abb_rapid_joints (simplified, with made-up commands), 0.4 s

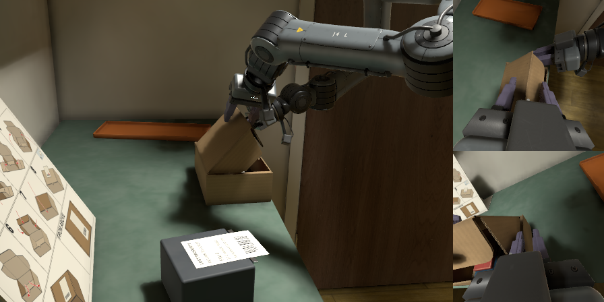R joints -17 13 -31 103 25 -19 20, 462 -128 884, 90 9 -43, 0 -98 -22, 20. L joints 40 30 -60 98 -56 -20 33, 456 -26 960, 13 -64 -76, -98 1 -18, 50. Torso joints 540. Base. Camera 691 1007 1242, -18 -93 -33, -98 19 2
T_ROB_R: MoveAbsJ [-17.4,13.4,-31.4,103.2,25.4,-18.7,20.0], v10, fine, tool0;
T_ROB_R: g_MoveTo 20.2;
T_ROB_L: MoveAbsJ [40.1,29.6,-59.8,98.0,-55.9,-19.6,33.4], v10, fine, tool0;
T_ROB_L: g_MoveTo 50.0;
Set_torso [539.7];
Set_base [0.0,0.0,0.0];

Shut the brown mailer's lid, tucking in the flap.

T_ROB_R: MoveAbsJ [-17.6,13.3,-31.7,102.6,25.4,-19.7,19.5], v30, fine, tool0;
T_ROB_R: g_MoveTo 20.1;
T_ROB_L: MoveAbsJ [32.0,34.3,-63.3,105.5,-34.9,-28.4,13.9], v100, fine, tool0;
T_ROB_L: g_MoveTo 42.2;
Set_torso [538.5];
Set_base [-0.1,0.1,0.0];
